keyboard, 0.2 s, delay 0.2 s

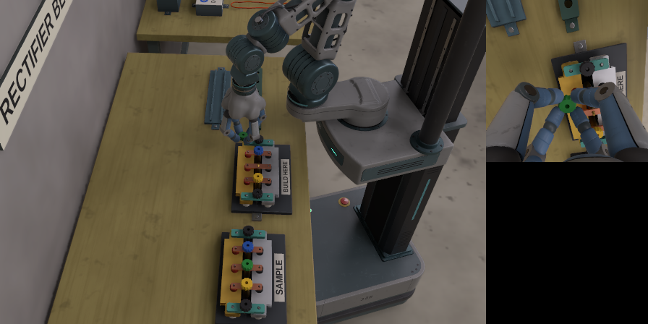R 12 1013 1007, 0 100 0, 51 0 -86, 21, tips 0 -20 157, 20 0 157, 0 20 157, -20 0 157. Base. Camera 1122, 1 75 67, 100 -1 0

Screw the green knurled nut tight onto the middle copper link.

> d13 f9 s19 q8 x15
